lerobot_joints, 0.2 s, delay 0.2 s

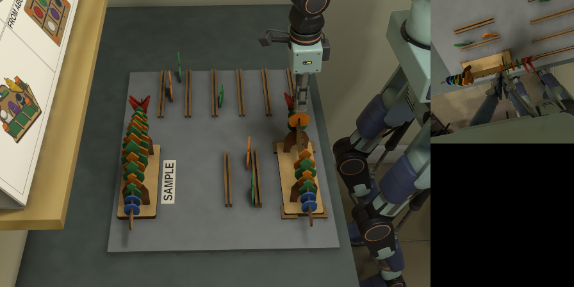R joints -46 20 -24 119 13 45 18, 388 174 193, -4 0 -100, -8 -100 0, 3. Torso joints 403. Base. Camera 672 1150 1097, -6 -69 -72, -99 10 -1
{"j1.pos": -46.4, "j2.pos": 20.0, "j3.pos": -24.4, "j4.pos": 119.1, "j5.pos": 13.0, "j6.pos": 45.4, "j7.pos": 18.4, "grip.pos": 2, "t1.pos": 402.8, "forward.pos": 0.0, "left.pos": 0.0, "turn_left.pos": 0.0}

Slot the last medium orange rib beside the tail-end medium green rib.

{"j1.pos": -45.9, "j2.pos": 21.1, "j3.pos": -23.9, "j4.pos": 119.7, "j5.pos": 13.8, "j6.pos": 43.7, "j7.pos": 17.7, "grip.pos": 0, "t1.pos": 402.8, "forward.pos": 0.0, "left.pos": 0.0, "turn_left.pos": 0.0}
